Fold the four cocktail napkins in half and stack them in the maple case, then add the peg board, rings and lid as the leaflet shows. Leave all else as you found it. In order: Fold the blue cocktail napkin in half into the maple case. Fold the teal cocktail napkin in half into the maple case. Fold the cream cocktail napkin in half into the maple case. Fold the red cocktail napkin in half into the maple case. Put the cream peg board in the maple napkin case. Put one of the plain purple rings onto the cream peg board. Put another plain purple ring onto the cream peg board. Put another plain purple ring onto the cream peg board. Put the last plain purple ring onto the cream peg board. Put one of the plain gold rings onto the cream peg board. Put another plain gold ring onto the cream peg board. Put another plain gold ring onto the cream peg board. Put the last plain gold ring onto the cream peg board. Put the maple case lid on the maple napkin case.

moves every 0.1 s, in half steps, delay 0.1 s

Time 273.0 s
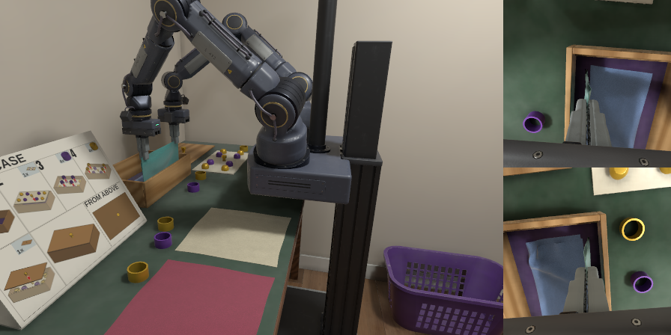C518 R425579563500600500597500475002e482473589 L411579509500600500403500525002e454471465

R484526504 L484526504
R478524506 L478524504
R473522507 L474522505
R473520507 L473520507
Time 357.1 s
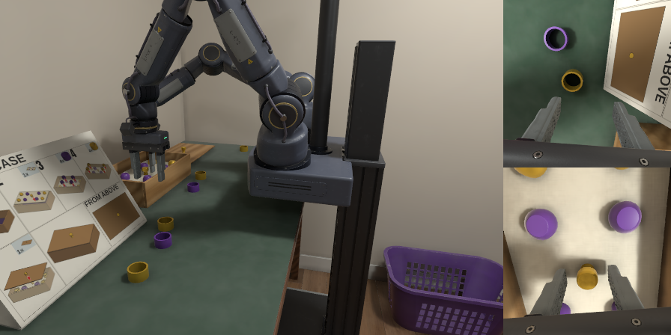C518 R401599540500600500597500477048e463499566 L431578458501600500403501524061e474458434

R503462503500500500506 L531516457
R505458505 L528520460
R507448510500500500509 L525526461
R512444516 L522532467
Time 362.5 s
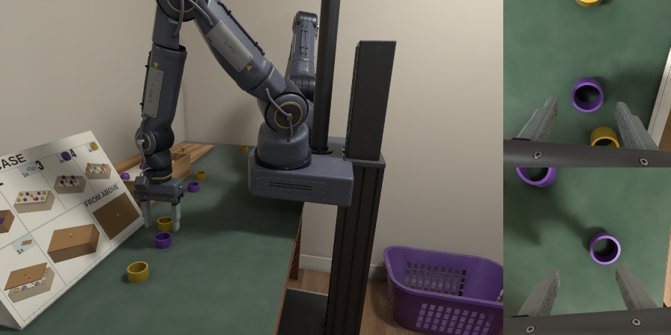C518 R542599638499600500597501477066e553466616 L442603439500600500403500523067e463469429

R524524503 L502506499
R512512501
R504504499
hold
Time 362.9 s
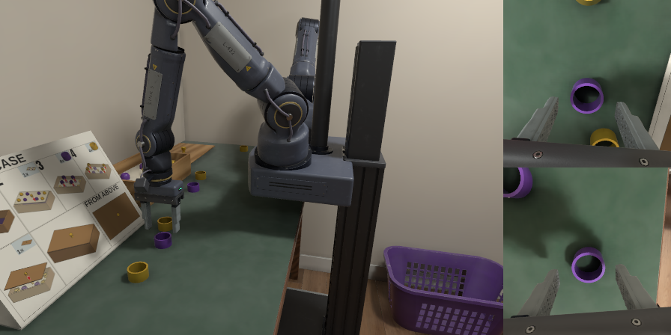C518 R547604640499600500597501477066e556470619 L442604439500600500403500523067e462470429

hold
hold
hold
R501498498
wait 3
R501502498 L501502498
R503506497 L501506498502502501500
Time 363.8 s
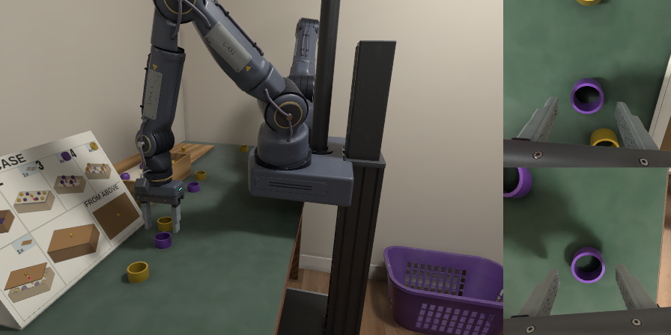C518 R547604640499600500597501477066e556470620 L442604439500600500403500523067e462470429

R503508497499500498500 L501510496
R502510499 L501510496
R500510500 L501510498
R502510501 L500512500
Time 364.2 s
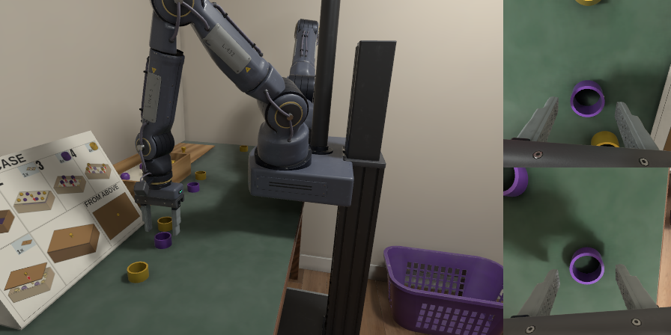C518 R547606639501600499597499477066e554472621 L442606439500600501403500523067e461472428

R502510501 L502512501
R502510499 L501512498
R502510499 L501510498
R502510499 L501512498
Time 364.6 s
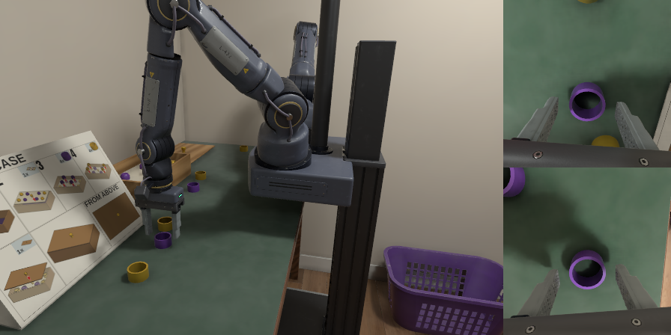C518 R547608639501600499597499477066e554474623 L442608439500600501403500523067e459473429

R501510498 L502512501
R501510498 L502512499
R501510498 L502510499
R502510499 L502510499
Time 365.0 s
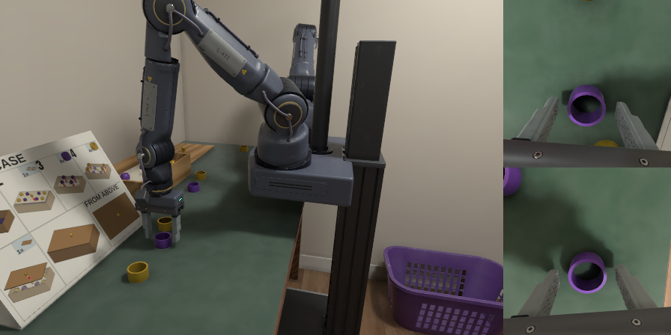C518 R547611639501600499597499477066e554476624 L442611439500600501403500523067e456476430

R502508499 L502510501
R502506499
R501504498 L501504498
hold
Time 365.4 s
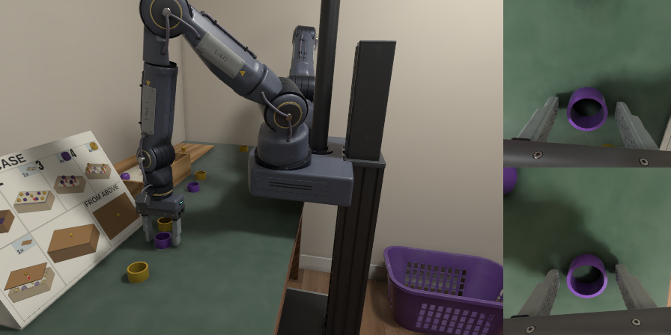C518 R547613639501600499597499477066e553477625 L442613439500600501403500523067e455477431

hold
R502498501
hold
R502498501501500502495 L502498501500500500495
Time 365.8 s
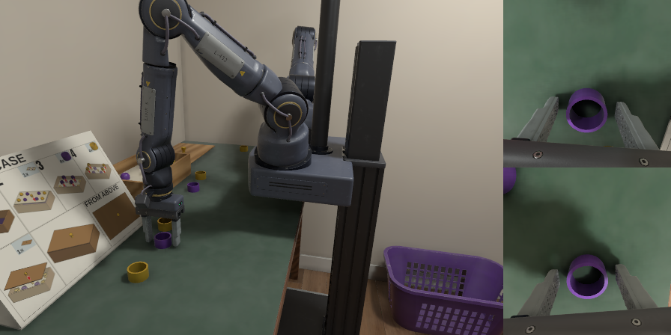C518 R547613639501600499597499477066e553478626 L442613439500600501403500523067e454477431

R502500501
L502500499498500499500
L502500499
R502498501500502500495
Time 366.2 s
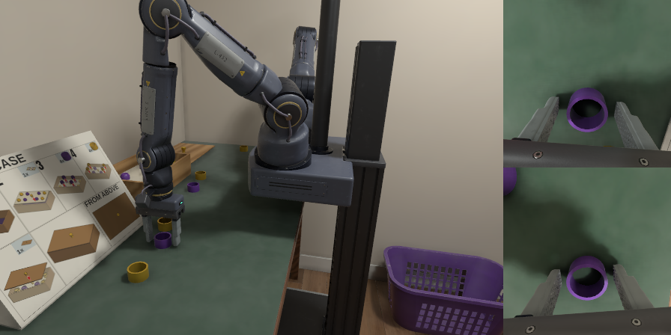C518 R548613640500600500597500477061e554478625 L442613439500600500403500523062e454477431

L502498499500500500495
R502498499500500500495
L501500498500500500495
R501498498502500501495
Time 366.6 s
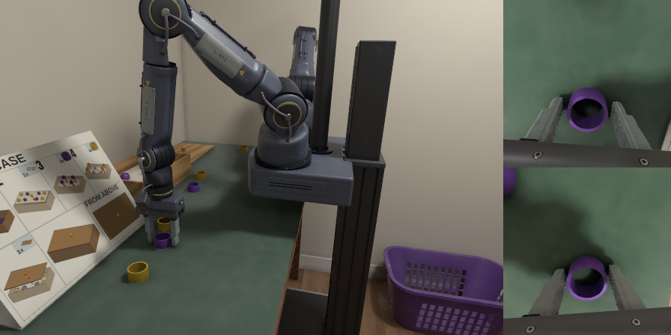C518 R548613640500600500597500477051e554478625 L443613439500600500403501523052e454477432

L502500501500500500495
R501498498500500500500
R502500499
L501498498
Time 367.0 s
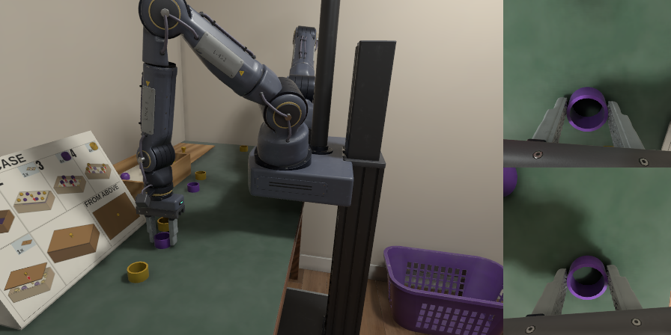C518 R547613640500600500597500476046e554477625 L443613439501600499403501523047e454477432

hold
hold
R502498499500500500495 L502500499501500502495
hold
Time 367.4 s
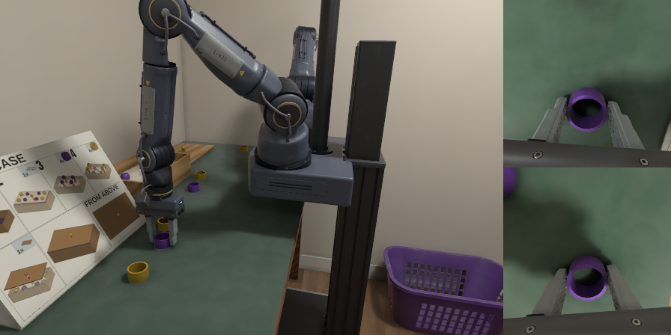C518 R548613640500600500597500476046e554478625 L442613439500600500403501523047e454477432

L502500499500500500500
L501500498500500500495
R500500500500500500495 L501500498500500500500
hold
